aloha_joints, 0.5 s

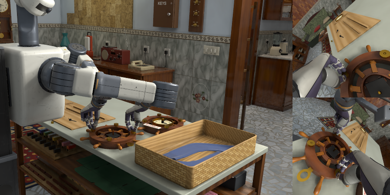R joints 78 37 -94 89 113 -56 -62, 511 -76 66, 0 0 -100, -20 98 0, 9, tips 15 35 125, 24 61 126, 6 56 125, -10 40 66, -21 39 59. L joints 93 8 -115 109 92 -102 -167, 378 72 66, 1 0 -100, 3 -100 0, 7, tips 15 -36 124, 23 -56 125, 6 -58 125, -10 -40 66, -22 -39 60. Torso joints 706. Base. Camera -483 -1149 599, 69 68 -25, 71 -70 3
[1.615, 0.142, -2.009, 1.910, 1.606, -1.783, -2.921, 0.07, 0.015, -0.036, 0.124, 0.023, -0.056, 0.125, 0.006, -0.058, 0.125, -0.010, -0.040, 0.066, -0.022, -0.039, 0.060, 1.361, 0.650, -1.644, 1.558, 1.977, -0.984, -1.074, 0.09, 0.015, 0.035, 0.125, 0.024, 0.061, 0.126, 0.006, 0.056, 0.125, -0.010, 0.040, 0.066, -0.021, 0.039, 0.059, 0.706, 0.000, 0.000, 0.000]

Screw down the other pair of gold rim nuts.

[1.593, 0.170, -1.970, 1.847, 1.709, -1.792, -2.792, 0.12, 0.015, -0.036, 0.124, 0.025, -0.062, 0.126, 0.007, -0.060, 0.126, -0.010, -0.040, 0.066, -0.021, -0.039, 0.060, 1.357, 0.586, -1.605, 1.458, 2.038, -1.165, -1.289, 0.08, 0.015, 0.036, 0.124, 0.023, 0.057, 0.126, 0.007, 0.061, 0.127, -0.010, 0.040, 0.066, -0.021, 0.039, 0.059, 0.705, 0.000, 0.000, 0.000]
